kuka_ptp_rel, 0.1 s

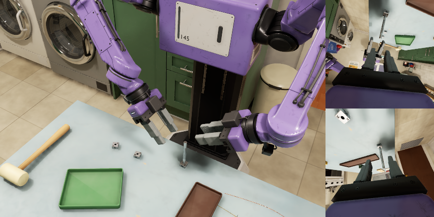R joints 126 20 46 107 -14 -24 -45, 466 60 103, 6 67 -74, -99 13 4, 47. L joints 153 23 -4 111 62 -70 -105, 469 173 167, 4 -83 -55, 99 9 -6, 27. Torso joints 670. Camera 993 356 764, -63 -37 -68, -50 86 0

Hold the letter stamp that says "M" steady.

R: PTP_REL {A1 -1.40, A2 0.02, A3 0.38, A4 -0.29, A5 -0.83, A6 0.41, A7 -1.49}
L: PTP_REL {A1 -1.71, A2 0.37, A3 0.50, A4 -0.58, A5 -0.18, A6 -0.32, A7 -2.30}
